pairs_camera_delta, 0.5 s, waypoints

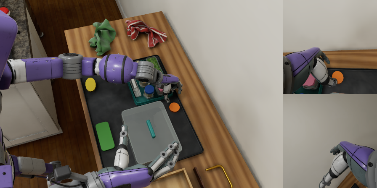R 17 97 552, 37 -70 61, 93 29 -23, 96, tips 15 -12 123, 21 106 124, 4 106 125, -13 107 122. L 146 9 1127, 23 75 62, -76 54 -37, 38, tips 15 -11 124, 15 -83 125, 6 -44 75, -10 -40 66. Base. Camera 1897, 4 -53 -85

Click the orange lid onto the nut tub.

R: position x=+0 y=+0 z=+0 | L: position x=+7 y=+39 z=+29 rotation rx=+1.8 ry=-3.8 rz=-3.9 grip=+1 thumb thumb_x=+0 thumb_y=+0 thumb_z=+0 index index_x=+0 index_y=+0 index_z=+0 middle middle_x=+0 middle_y=+0 middle_z=-1 ring ring_x=+0 ring_y=+0 ring_z=-1 | base forward=+0 left=+0 turn_left=+0.0
